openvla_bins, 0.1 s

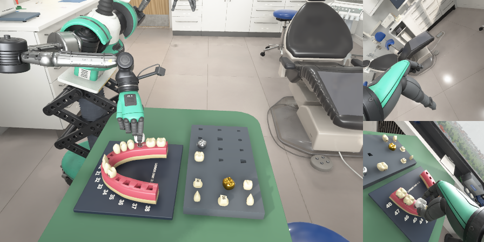R -130 45 824, 0 84 55, 20 54 -82, 13, tips 15 27 124, 15 66 125, 6 45 63, -10 42 56, -22 42 51. L 10 -639 1531, 1 84 55, -99 -5 10, 96, tips 15 12 123, 21 -106 124, 4 -106 125, -13 -107 122, -28 -104 102. Base. Camera 584, -1 -84 -55

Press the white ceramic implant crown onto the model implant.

128 129 129 128 127 128 0 128 128 128 128 128 128 128 128 128 128 128 128 128 128 128 128 128 128 128 128 128 255 128 128 128 128 128 128 128 128 128 128 128 128 128 128 128 128 128 128
